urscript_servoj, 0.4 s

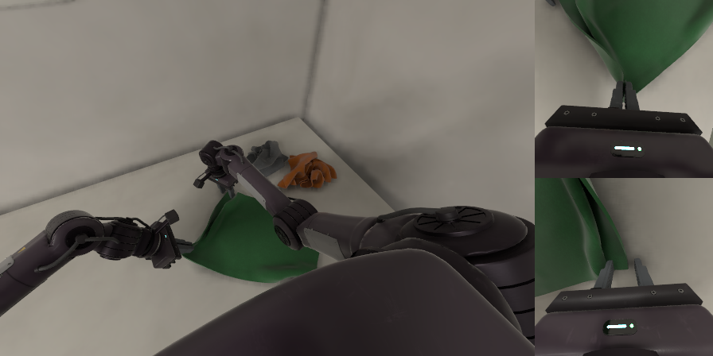R joints 37 -6 -8 51 -27 -94 -82, 591 -107 815, -8 -5 -100, 87 49 -9, 37. L joints 56 48 -76 109 -63 -12 54, 416 75 881, 3 -42 -90, -100 -8 0, 4. Torso joints 782. Base. Head -28 52. Camera 122 -34 1486, 54 -29 -79, -47 -88 0
servoj([0.6394, -0.1008, -0.1396, 0.8968, -0.4795, -1.6322, -1.4349]) # right
rq_move(169) # right
servoj([0.9689, 0.8387, -1.3242, 1.8941, -1.0945, -0.2030, 0.9450]) # left
rq_move(246) # left
set_torso([0.782])
set_base([0.000, 0.000, 0.0000])
set_head([-0.4895, 0.9073])

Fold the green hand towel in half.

servoj([0.6140, -0.0967, -0.1287, 0.9292, -0.4914, -1.6355, -1.4361]) # right
rq_move(198) # right
servoj([0.9697, 0.8379, -1.3240, 1.8934, -1.0959, -0.2020, 0.9450]) # left
rq_move(255) # left
set_base([0.000, 0.000, -0.0001])
set_head([-0.4876, 0.9072])
